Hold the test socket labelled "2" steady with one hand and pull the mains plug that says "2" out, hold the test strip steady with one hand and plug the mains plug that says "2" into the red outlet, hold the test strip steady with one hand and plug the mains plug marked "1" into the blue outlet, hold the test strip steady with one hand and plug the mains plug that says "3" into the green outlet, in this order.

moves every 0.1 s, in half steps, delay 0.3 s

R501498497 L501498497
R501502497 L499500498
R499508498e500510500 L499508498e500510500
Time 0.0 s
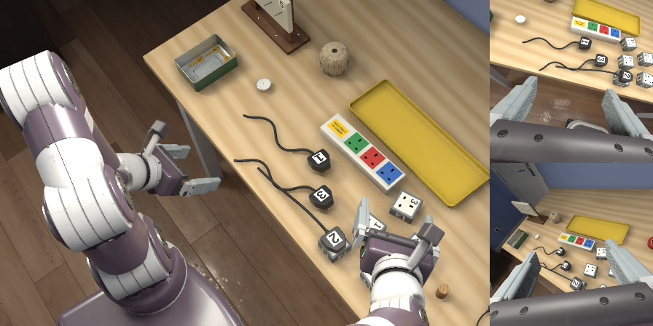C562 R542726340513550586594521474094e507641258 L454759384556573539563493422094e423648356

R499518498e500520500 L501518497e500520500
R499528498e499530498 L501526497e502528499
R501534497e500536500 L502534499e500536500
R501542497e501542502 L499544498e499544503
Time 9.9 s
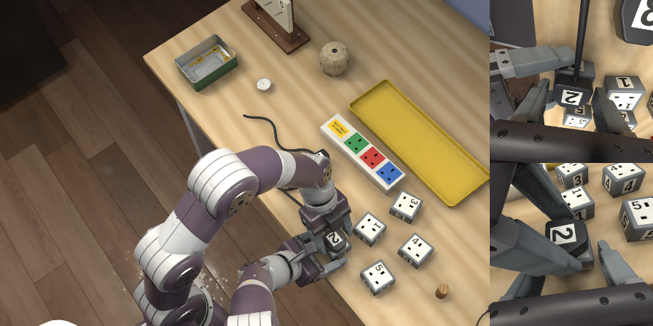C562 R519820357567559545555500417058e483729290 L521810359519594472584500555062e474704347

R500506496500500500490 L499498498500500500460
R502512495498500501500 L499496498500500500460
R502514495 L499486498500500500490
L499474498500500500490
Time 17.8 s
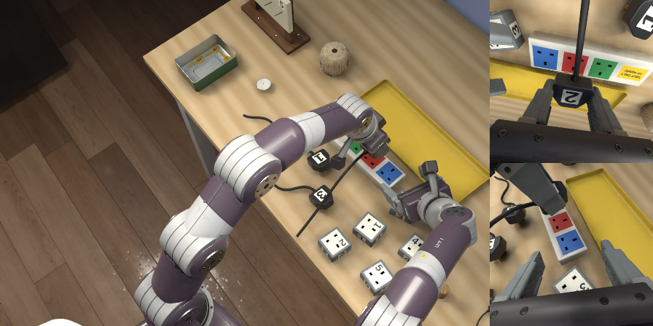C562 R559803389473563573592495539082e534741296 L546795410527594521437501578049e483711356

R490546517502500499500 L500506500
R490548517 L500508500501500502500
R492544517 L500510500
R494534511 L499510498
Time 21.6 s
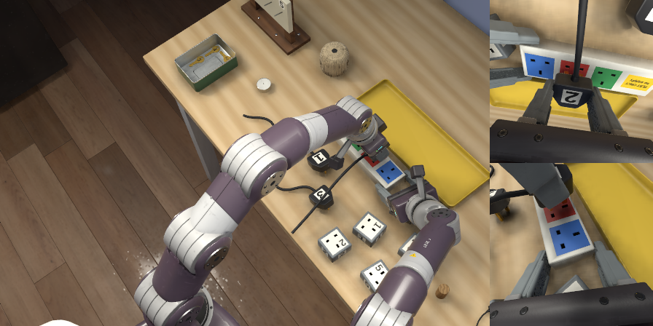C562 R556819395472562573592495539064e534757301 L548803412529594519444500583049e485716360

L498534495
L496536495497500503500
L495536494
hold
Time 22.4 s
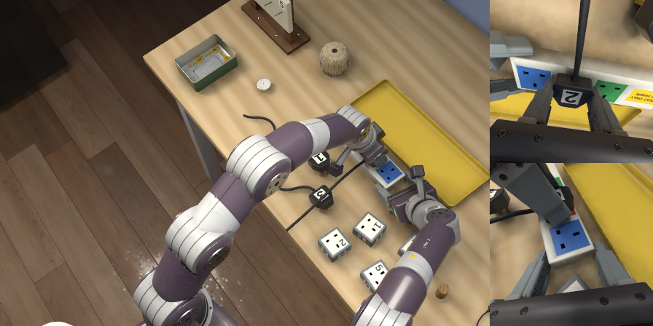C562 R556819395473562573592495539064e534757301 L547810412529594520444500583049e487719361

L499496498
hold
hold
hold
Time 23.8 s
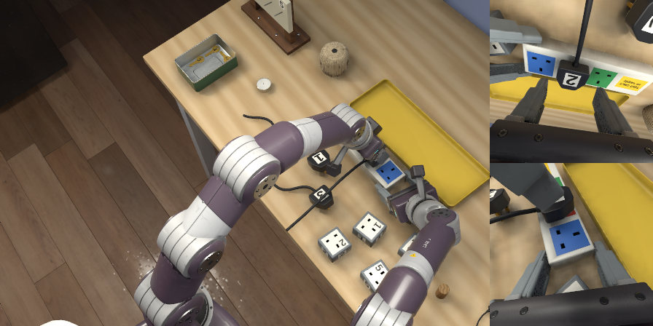C562 R556819395472562573592495539064e534756301 L545799410533591527437499578066e482712356

L481486491519494478500
L465484500524502470500
L448482510528512465500
L452484515522526475500
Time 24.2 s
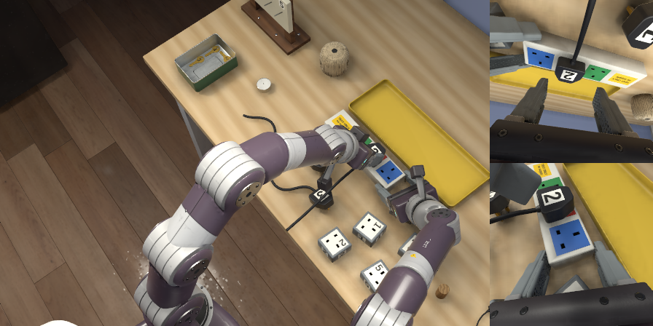C562 R556819395472562573592495539064e534757301 L541796408544580541433499574066e477706351

L469492509509540490500e472496535
L477498503499546498500
L476498504498554501500
L475500507500566500500
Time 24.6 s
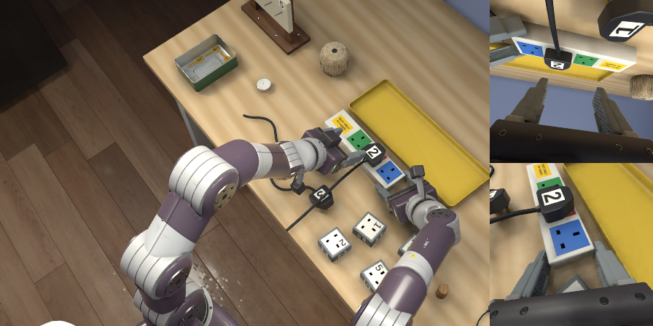C562 R556819395472562573592495539064e534757301 L532793410564562544444499583066e466705349

L471504509500574500500
L470504507498574501500
L471504509500574500500
L471506509499574498500
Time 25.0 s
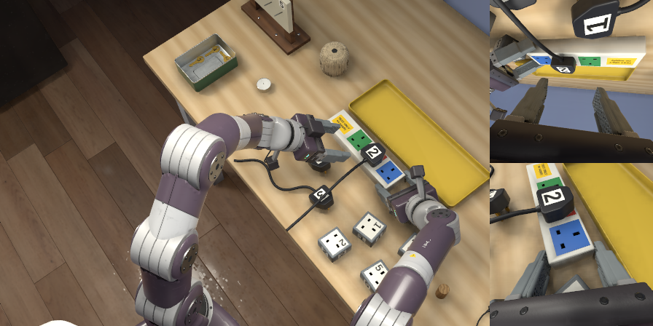C562 R556819395472562573592495539064e534756301 L527793411577562513485499599066e462705360

L472508510499574498500
L471510513502574499500
L473512514502572499500
L476514515501568497500
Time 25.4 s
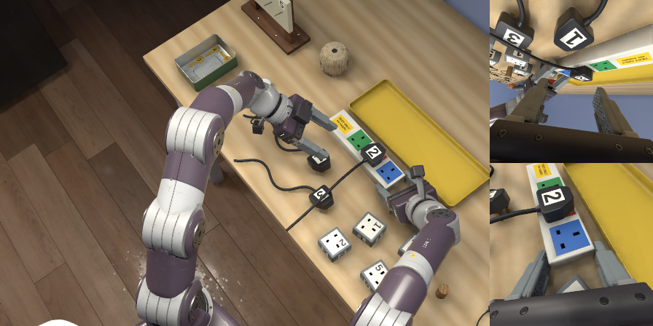C562 R556819395473562573592495539064e534756301 L520794413572563470539501592066e460716376

L482514514501554497500
L491514509501536497500
L499508503501518497500
hold
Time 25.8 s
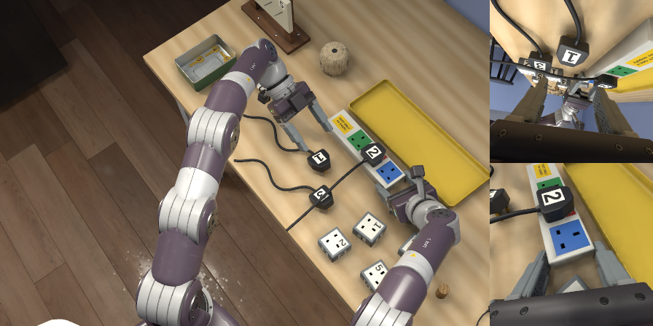C562 R556819395473562573592495539064e534756301 L514797416547563438579501561066e464737389

hold
L501498497499500498500
hold
hold
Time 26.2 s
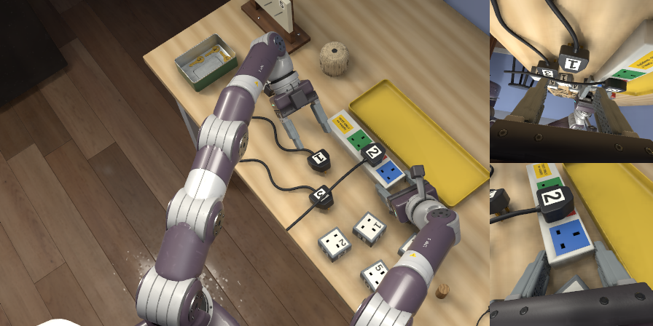C562 R556819395472562573592495539064e534756301 L513799417539563434586500551066e466750392

L502514495
L503530488502502499500
L506544480
L510550474502502499500
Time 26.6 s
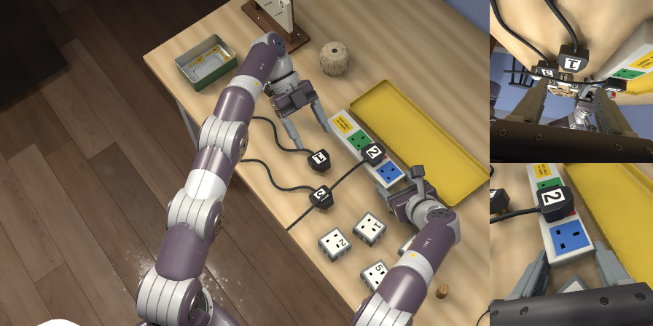C562 R556819395472562573592495539064e534756301 L513799417540563433586500551066e466750392

L512542473
L511526475
L506510484
L501502493
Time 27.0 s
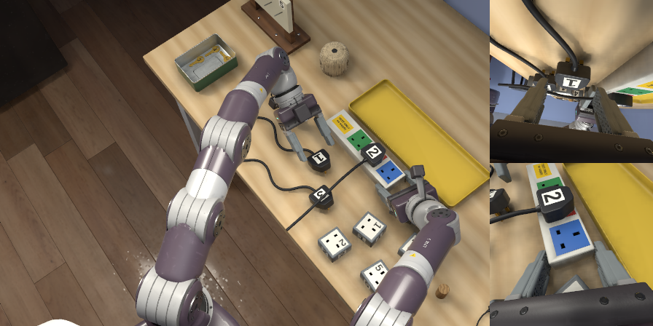C562 R556819395472562573592495539064e534756301 L515809413539563433587499550066e468750392

hold
hold
L502498499500500500460
L501498497500500500460
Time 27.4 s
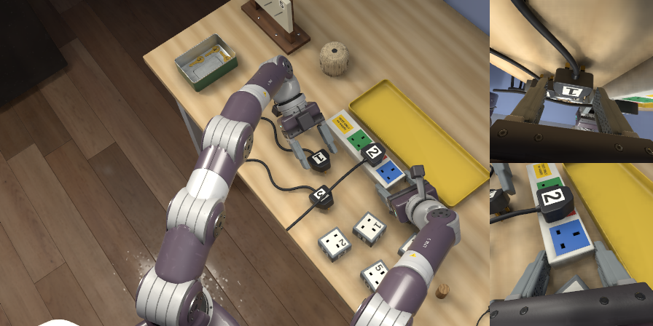C562 R556819395472562573592495539064e534756301 L516812410539563433587499550066e469748391

L499498498500500500460
hold
L499498498
L501498497500500500460
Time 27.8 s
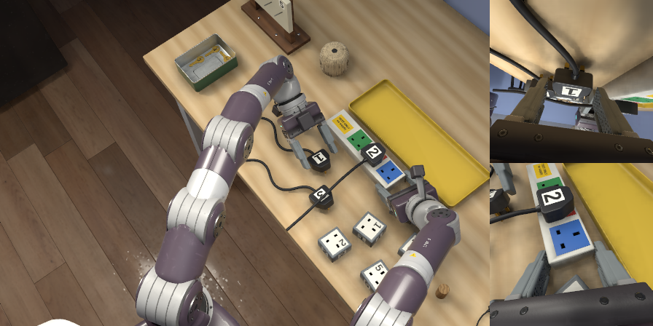C562 R556819395472562573592495539064e534756301 L516812410539563433587499550066e469749391

L499498498500500500490
L499498498500500500490
L498498496500500500490
hold
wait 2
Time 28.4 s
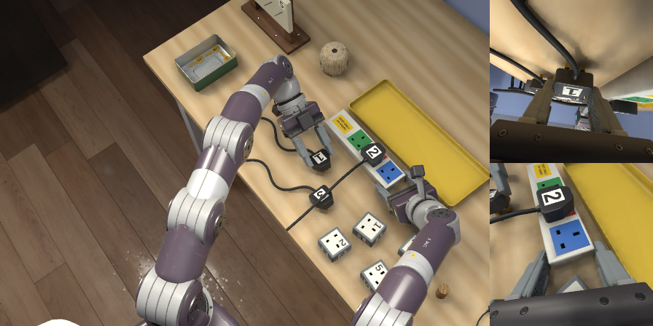C562 R556819395472562573592495539064e534756301 L516811410539563433587499550049e469749391

hold
L501480497
L501460497
L501436497
L502420495500498500500
L513424485500480500500
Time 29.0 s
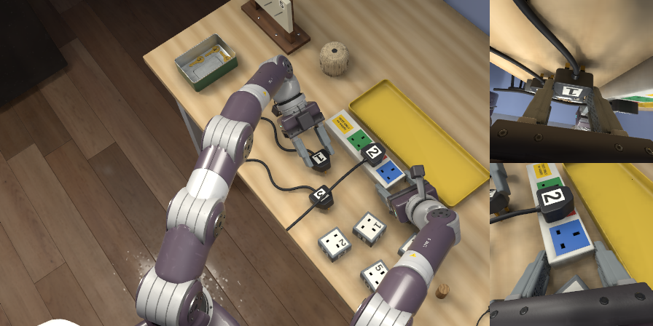C562 R556819395472562573592495539064e534756301 L516810410539563433587499550049e469748390

L524442474500458500500
L528458474500444500500
L527470482500440500500
L527478486500438500500
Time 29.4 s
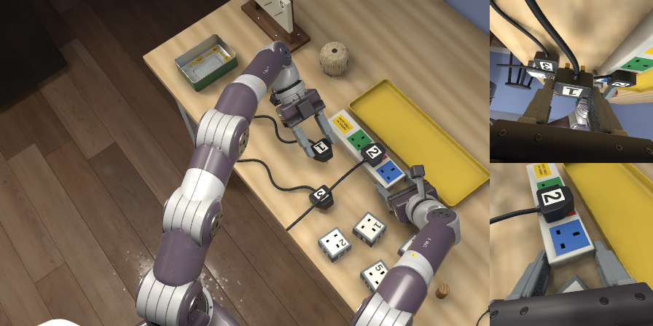C562 R556819395472562573592495539064e534756301 L517796409543563436583499555049e467735387

L527480488501436502500
L526482489501436502500
L526486489501438502500
L526488489500438500500
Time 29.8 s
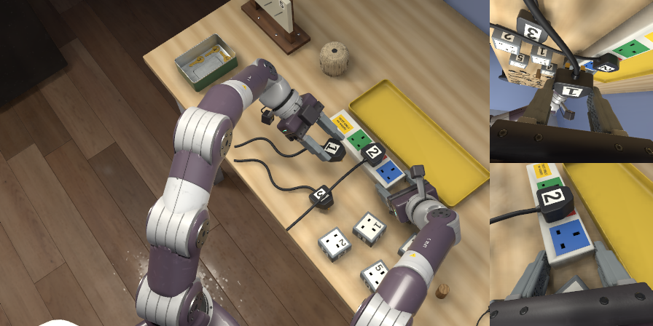C562 R556819395472562573592495539064e534757301 L524789405567562460552499585049e462715375

L526490489500438500500e502458436
L524492489501438502500e508466435
L526492489501438502500e512476438
L527496488500440500500
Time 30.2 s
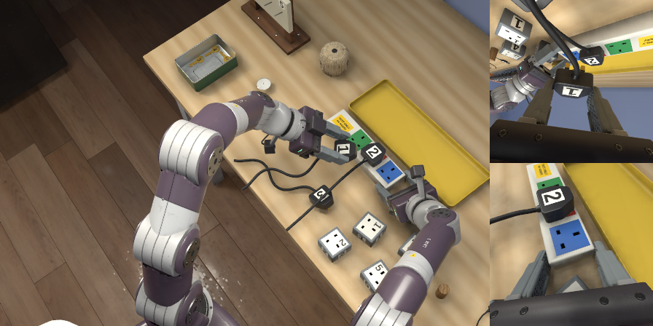C562 R556819395472562573592495539064e534757301 L530786403578562495507499600049e461704360

L527498488501444502500
L528504485500458504500
L533510481495476509500
L537514484493486510500
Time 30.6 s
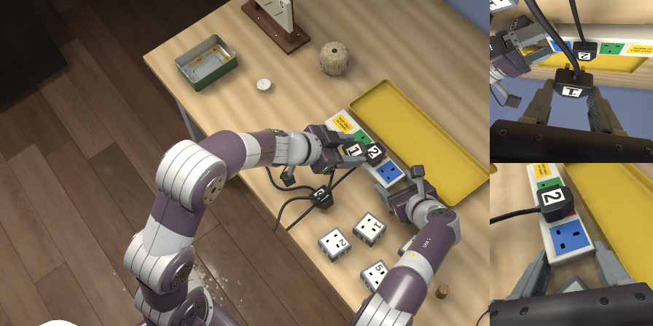C562 R556819395472562573592495539064e534757301 L536784401572562530462499592049e463698347

L539514485493490510500
L542520490492494512500
Re498502501 L548536505488500518500e540560515
L550544515487506519500e557546536
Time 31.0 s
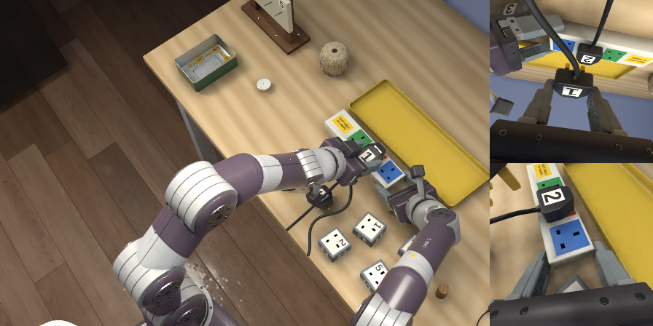C562 R556819395472562573592495539064e534757301 L543787398560567544442499581049e467703340

L540538515490510513500e549530535
L523522512496508506500e530518524
L509510505e511510510
Le503504503
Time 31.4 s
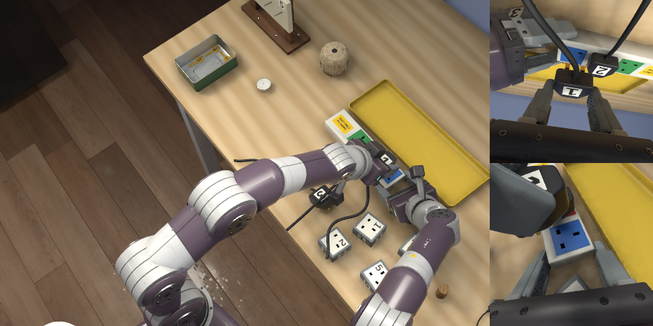C562 R556819395473562573592495539064e534756301 L553794399551578537442499581049e474714343

hold
hold
hold
hold
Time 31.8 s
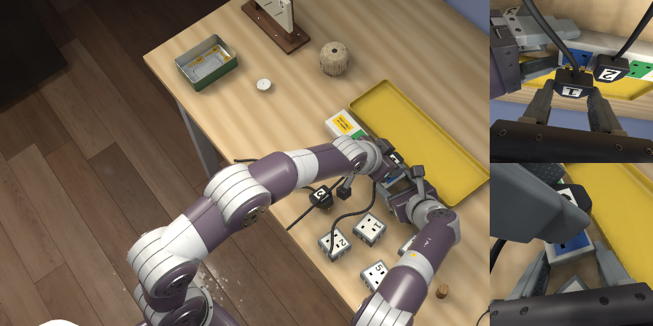C562 R556819395473562573592495539064e534756301 L556798400550580534445499583049e478716346

L499498503
hold
hold
hold
L498506496
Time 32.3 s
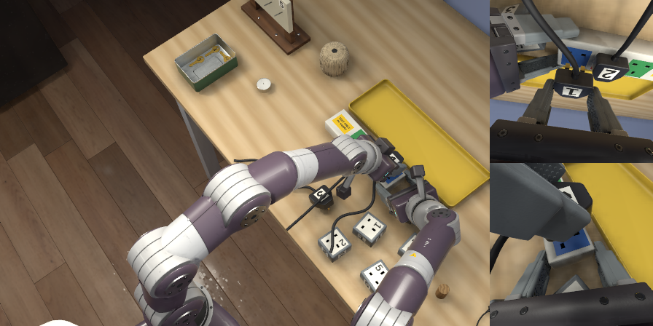C562 R556819395473562573592495539064e534756301 L556797401550580534445499583049e478716346

L497516497
L497522499499500498500
L499522498
L499518498
L499516498
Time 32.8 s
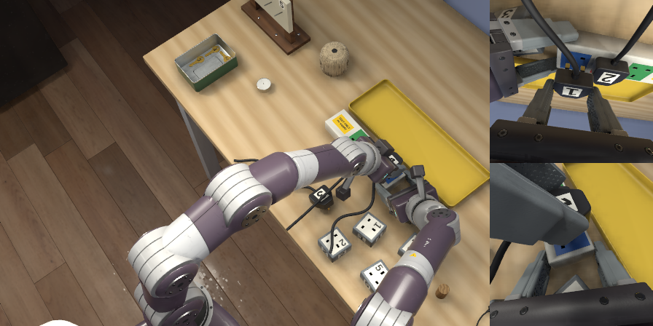C562 R556819395473562573592495539064e534756301 L556800401550580534445499583049e478717346

hold
L499504498
hold
hold
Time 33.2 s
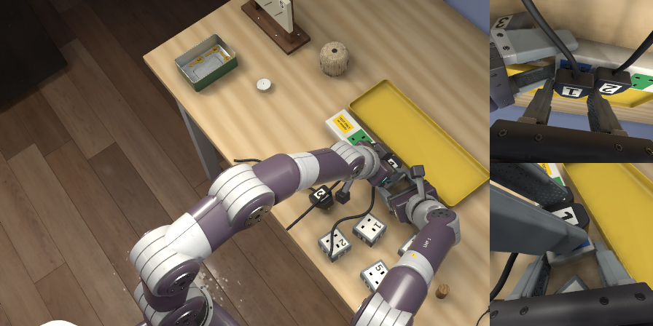C562 R556820395473562573592495539064e534756301 L556804401551579534445500583049e479719347

L499498498500500500511
L500494500
L506482504
L510474507
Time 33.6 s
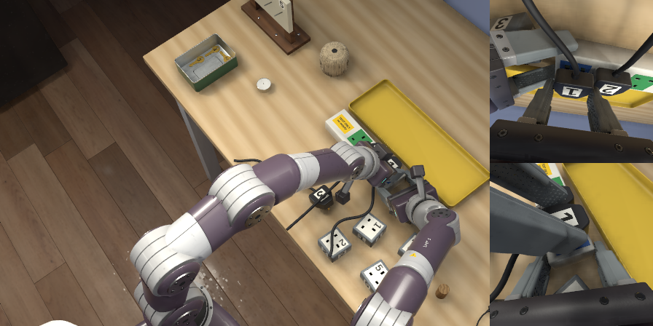C562 R556820395473562573592495539064e534756301 L556804401551579534445500583054e479719347

L509480505
L503492501
hold
L499498498500500500462
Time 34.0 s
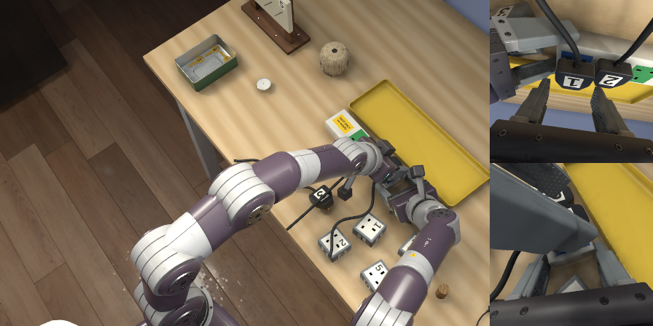C562 R556820395473562573592495539064e534756301 L557800402551579534445500583060e479718347

hold
hold
hold
L499500498
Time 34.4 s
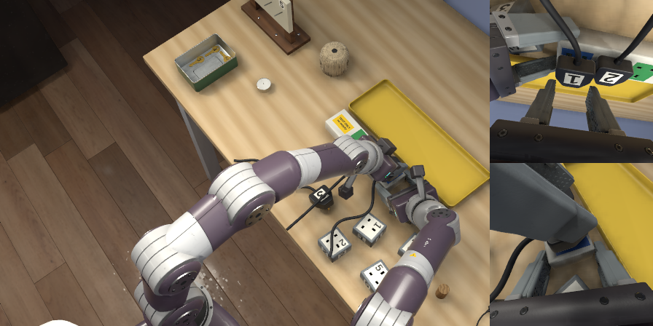C562 R556820395473562573592495539064e534756301 L557800402551579534445500583030e480718347

L499510498
L497522497
L497526497498500501500
L496534495
L497538497497502503500
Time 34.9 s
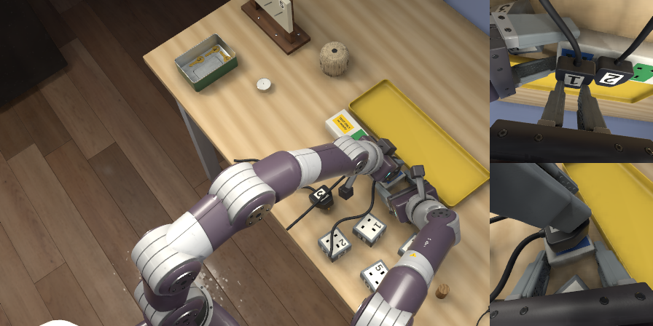C562 R556820395473562573592495539064e534756301 L557801402551579534445500583022e480719348

L493540494
L493538494496500506500
L496528495
L497504497499500503500
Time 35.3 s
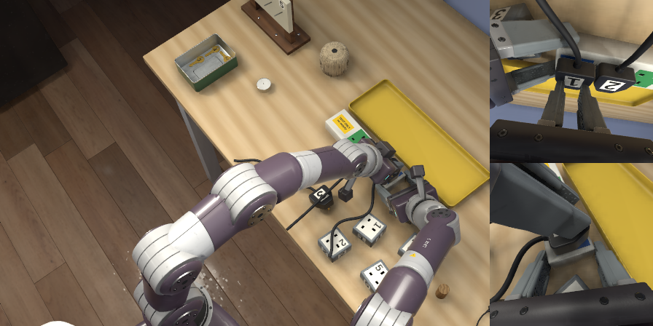C562 R556820395473562573592495539064e534757301 L557803402552579534445500584022e481720348

L499480498
L500476500500500500500
hold
hold
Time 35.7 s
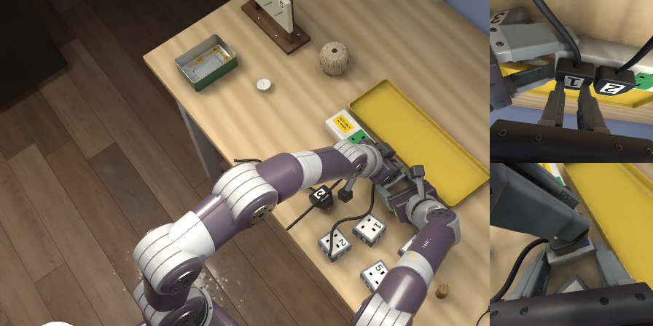C562 R556820395473562573592495539064e534756301 L557804402551579534445500584022e481721348

hold
L487492490501496497540
L472484482504492494540
L456478476509490490539
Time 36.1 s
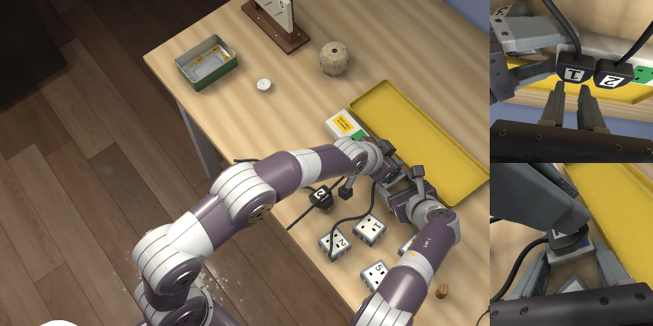C562 R556820395473562573592495539064e534756301 L557802402551579534445500584022e480719348

L446474472511488486500
L439472470512494484500
L433476477512508482500
L432478484511522484500
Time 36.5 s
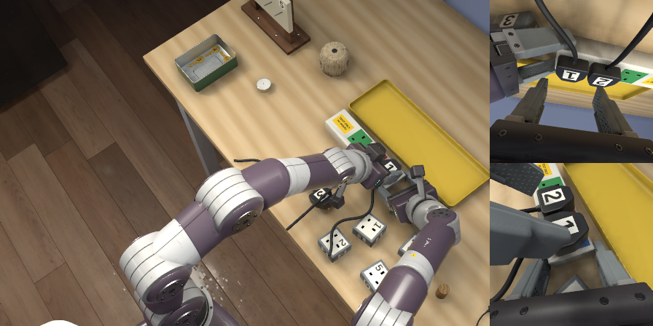C562 R556820395472562573592495539064e534756301 L550798398553574540440500580066e475715344

L433482488510534487500
L442488488504550494500
L449496488499564498500
L454502490496572502500
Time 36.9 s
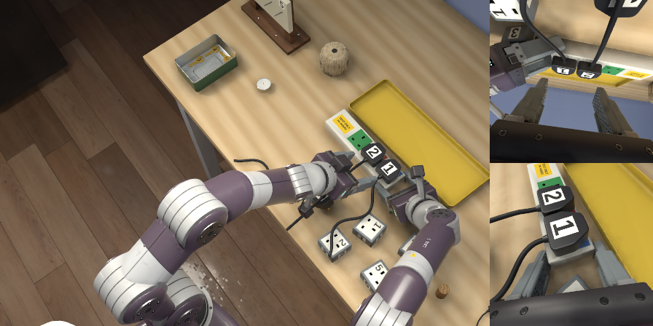C562 R556820395473562573592495539064e534756301 L536792394566563541448500585066e462709337

L455506492497576503500
L458510495500576504500
L462510497499576503500
L462512499499576503500
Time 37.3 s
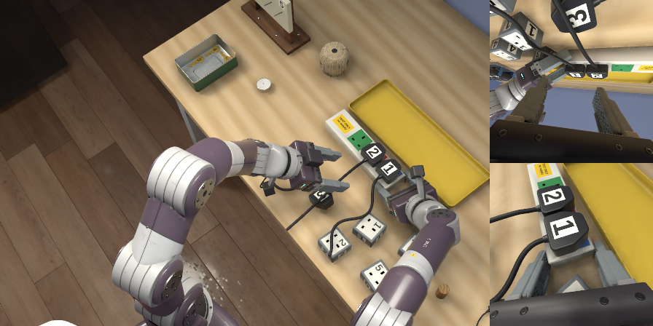C562 R556820395473562573592495539063e534756301 L525792392578562506492499600066e458703348

L462516504501576502500
L468518508503572501500
L474520510501564502500
L484518509501548502500
